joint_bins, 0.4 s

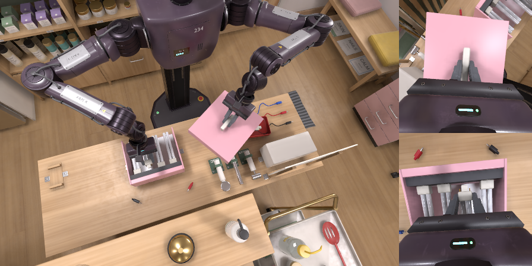R joints 90 78 -99 125 -68 -22 -43, 449 -309 92, 37 -3 -93, -7 -100 0, 31. L joints 97 48 -82 123 -71 3 -73, 444 51 222, 23 -41 -88, -88 -48 -1, 16. Torso joints 748. Base. Camera 695 -216 1035, -29 16 -94, 37 93 5

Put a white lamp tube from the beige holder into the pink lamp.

122 125 125 122 137 124 123 2 128 128 128 128 128 128 128 1 128 128 128 128
